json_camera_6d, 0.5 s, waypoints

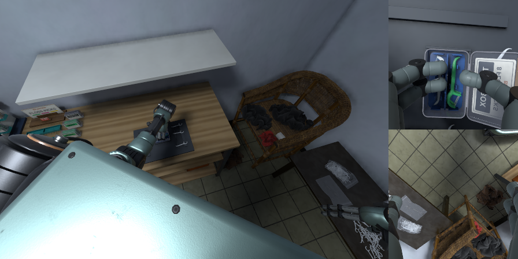R 555 324 534, 0 53 85, -91 -35 21, 126, tips 0 -75 146, 12 74 147, -12 74 147. L -216 35 893, -36 58 73, -30 -81 50, 13, tips 0 16 130, 12 -15 130, -12 -15 131. Base. Head 24 58. Camera 818, 0 -53 -85
{"right": {"position": [0.555, 0.324, 0.534], "rotation": [-0.406, 0.774, -0.485, -0.914, -0.345, 0.214], "gripper": 0.126, "thumb": [0.000, -0.075, 0.146], "index": [0.012, 0.074, 0.147], "middle": [-0.012, 0.074, 0.147]}, "left": {"position": [-0.216, 0.035, 0.893], "rotation": [-0.883, 0.037, -0.468, -0.298, -0.815, 0.497], "gripper": 0.013, "thumb": [0.000, 0.016, 0.130], "index": [0.012, -0.015, 0.130], "middle": [-0.012, -0.015, 0.131]}, "base": [0.000, 0.000, 0.000], "head": [0.419, 1.012]}

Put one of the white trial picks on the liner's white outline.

{"right": {"position": [0.555, 0.325, 0.533], "rotation": [-0.406, 0.774, -0.485, -0.914, -0.345, 0.214], "gripper": 0.126, "thumb": [0.000, -0.075, 0.146], "index": [0.012, 0.074, 0.147], "middle": [-0.012, 0.074, 0.147]}, "left": {"position": [-0.103, 0.077, 0.861], "rotation": [-0.927, 0.303, -0.221, -0.374, -0.789, 0.487], "gripper": 0.013, "thumb": [0.000, 0.016, 0.130], "index": [0.012, -0.015, 0.130], "middle": [-0.012, -0.015, 0.131]}, "base": [0.000, 0.000, 0.000], "head": [0.418, 1.012]}
